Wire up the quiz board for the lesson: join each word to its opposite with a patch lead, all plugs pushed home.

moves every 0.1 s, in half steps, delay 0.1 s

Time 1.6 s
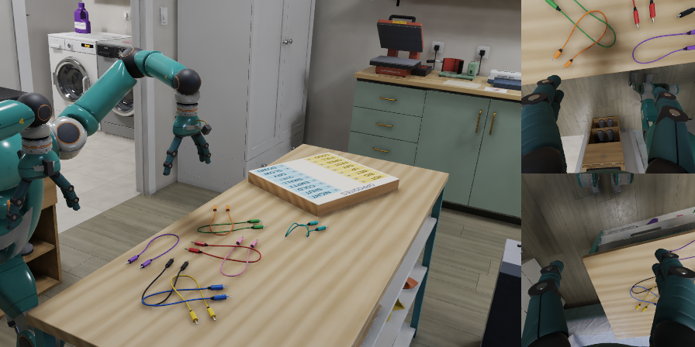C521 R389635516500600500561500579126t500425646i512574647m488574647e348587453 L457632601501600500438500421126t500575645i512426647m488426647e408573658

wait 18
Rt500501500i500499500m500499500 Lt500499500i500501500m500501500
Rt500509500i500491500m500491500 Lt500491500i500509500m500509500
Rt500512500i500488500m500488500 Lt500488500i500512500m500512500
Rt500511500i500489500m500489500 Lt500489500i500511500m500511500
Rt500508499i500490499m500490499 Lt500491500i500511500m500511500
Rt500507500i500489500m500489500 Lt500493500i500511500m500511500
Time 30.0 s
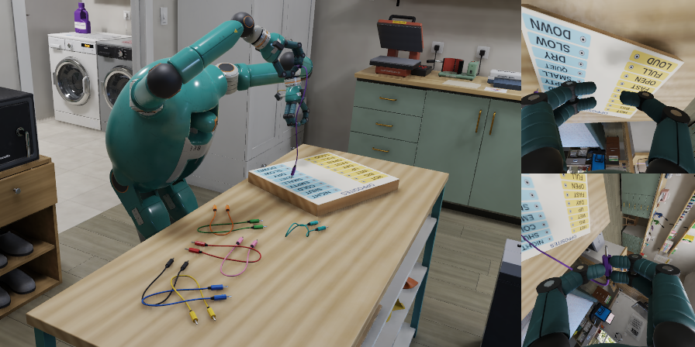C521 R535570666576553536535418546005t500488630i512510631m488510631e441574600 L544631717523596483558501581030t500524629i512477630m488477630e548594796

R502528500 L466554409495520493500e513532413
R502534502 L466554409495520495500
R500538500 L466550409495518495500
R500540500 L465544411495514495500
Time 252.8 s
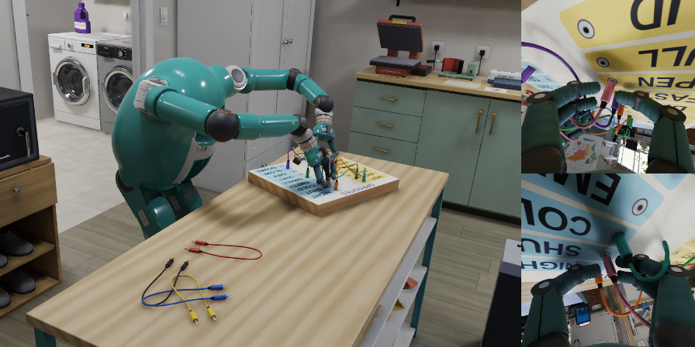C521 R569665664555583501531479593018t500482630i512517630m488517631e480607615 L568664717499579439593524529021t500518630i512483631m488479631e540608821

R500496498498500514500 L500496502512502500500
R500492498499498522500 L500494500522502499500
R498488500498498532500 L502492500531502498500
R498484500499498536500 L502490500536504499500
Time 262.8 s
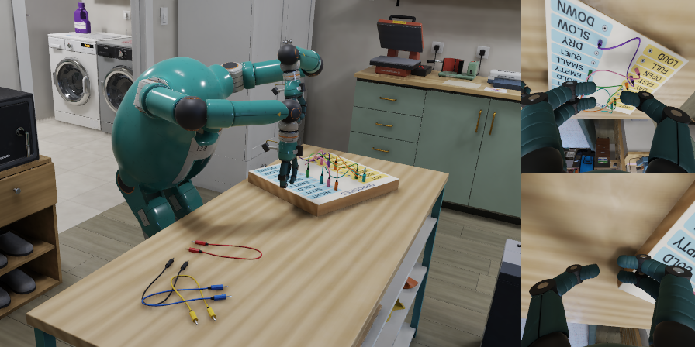C521 R528656627503600496529502596023t500480630i512519631m488520631e460595599 L540622703523596488549499587030t500524630i512477631m488477631e555585779

R419524423497496506500 L486500482e499492478
R415516422497496504500 L495502493
R413512424497496504500e408486476
R415506424495496505500e413478485 L500502500
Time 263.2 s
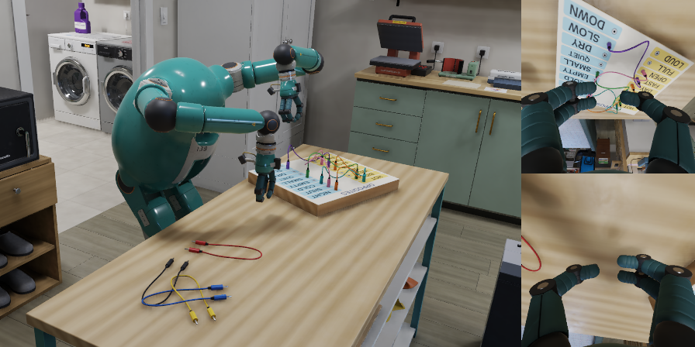C521 R511661609501600494527506596023t500480630i512519631m488520631e441595591 L537622700523597488549500587030t500524630i512477631m488477631e555582773

R415502422
R418500421497498504500
R415506422
R421500423
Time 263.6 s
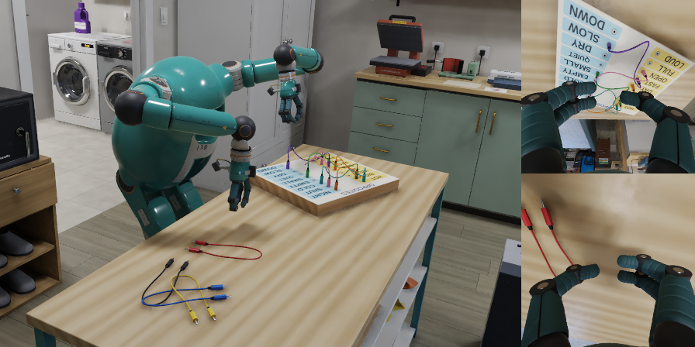C521 R492662592498600492524508597023t500480630i512519631m488520631e422591588 L537623700523597488549500587030t500524630i512477631m488477631e555581773

R427504428
R434508433
R443516442
R454522452
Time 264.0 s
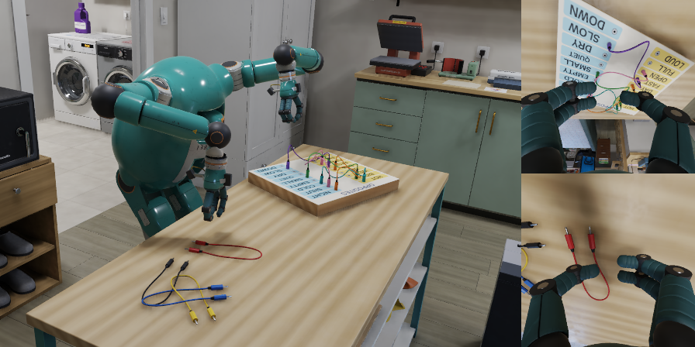C521 R479663578498600492524508597023t500480630i512519631m488520631e407587590 L537623700523597488549500587030t500524630i512477631m488477631e555581773

R468528466
R481530479
R491522491
R497514496
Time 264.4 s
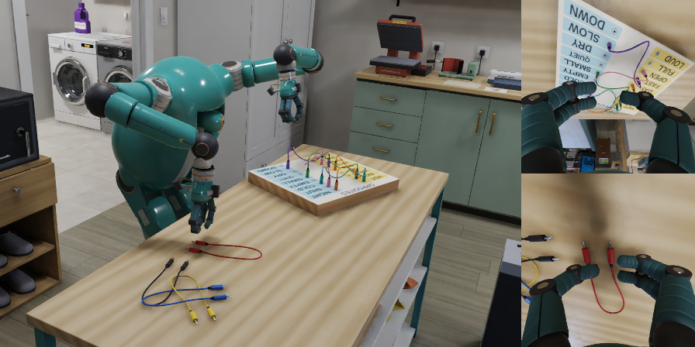C521 R471669570498600492524508597023t500480630i512519631m488520631e402587590 L537623700523597488549500587030t500524630i512477631m488477631e555581773

hold
R500502500
hold
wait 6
R504514503500498500500
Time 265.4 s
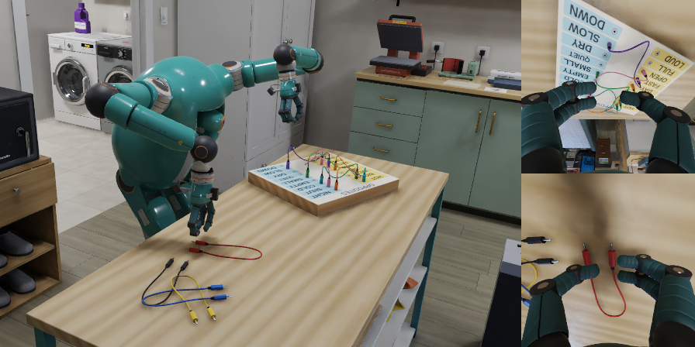C521 R471671570498600492524509597023t500480630i512519631m488520631e403587590 L537623700523597488549500587030t500524630i512477631m488477631e555581773

R507528505
R505532505
R502528502
R500522502
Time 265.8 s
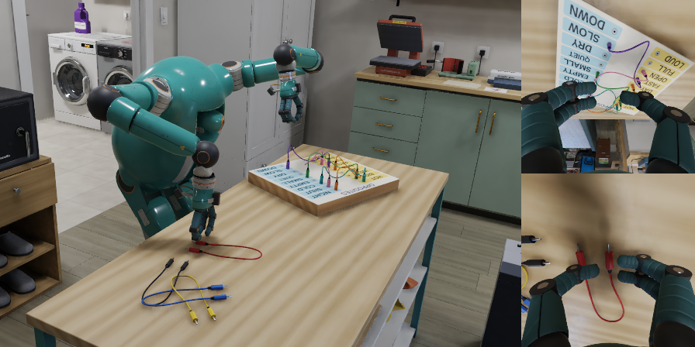C521 R472675571498600492523509597023t500480630i512519631m488520631e404589590 L537623700523597488549500587030t500524630i512477631m488477631e555581773

R500516500
R500514500
R500514500
hold
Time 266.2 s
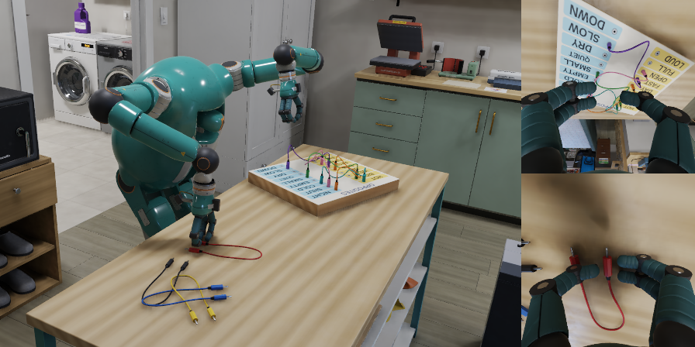C521 R472679571498600492524509597023t500480630i512519631m488520631e405591589 L537623700523597488549500587030t500524630i512477631m488477631e555581773

hold
Rt500499500
Rm500499500
Rt500504500i500496500m500496500
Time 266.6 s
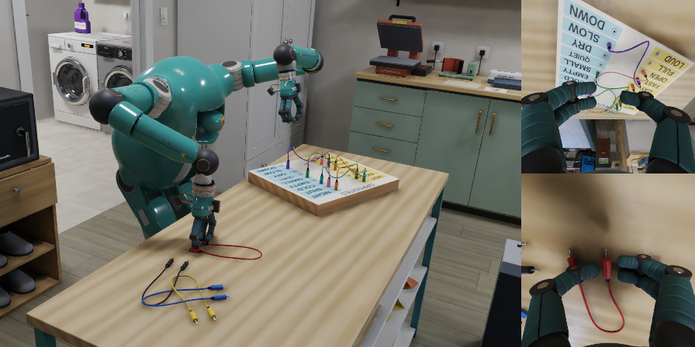C521 R472680571498600492524509597022t500480630i512519631m488520631e405591589 L537623700523597488549500587030t500524630i512477631m488477631e555581773

Rt500505500i500495500m500495500
Ri500495500m500495500
Rt500503500i500495500m500495500
Rt500503500i500495500m500495500
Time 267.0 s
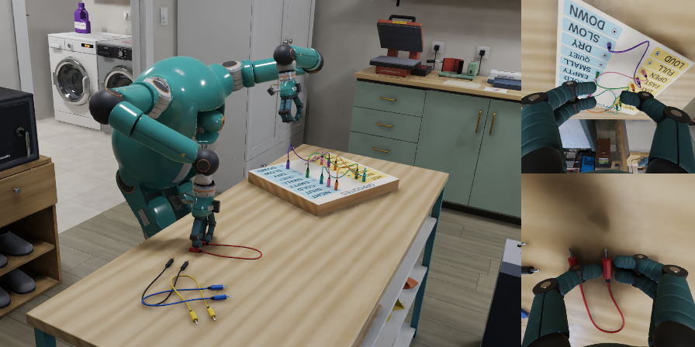C521 R472680571498600492524509597014t500484629i512515630m488515630e405591589 L537623700523597488549500587030t500524630i512477631m488477631e555581773

Rt500503500i500495500m500495500
Rt500501500i500495500m500495500
Rt500499499i500499500m500500499
Rt500505496i500496498m500496498
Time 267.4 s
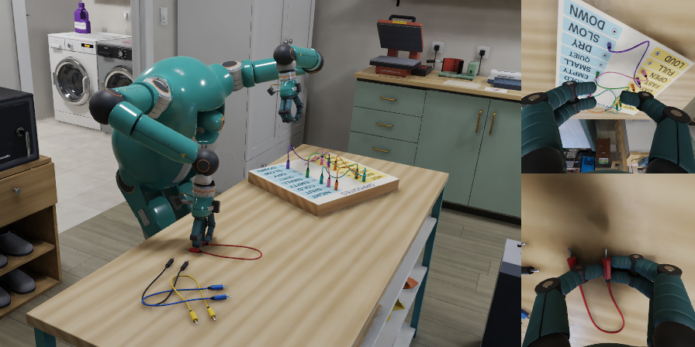C521 R472680571498600492524509597008t500486630i512511631m488511631e405591589 L537623700523597488549500587030t500524630i512477631m488477631e555581773

Rt500512492i500492495m500493495
Rt500515490i500489493m500489494
Rt500513492
Rt500514492i500488493m500488494
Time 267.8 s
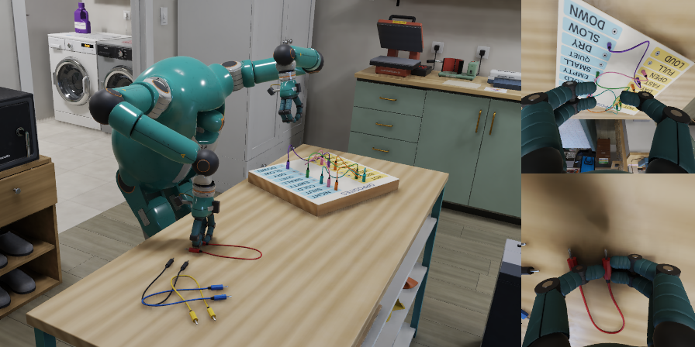C521 R472680571498600492524509597005t500488628i512510630m488510630e405591589 L537623700523597488549500587030t500524630i512477631m488477631e555581773

hold
hold
R500488500
R500474500
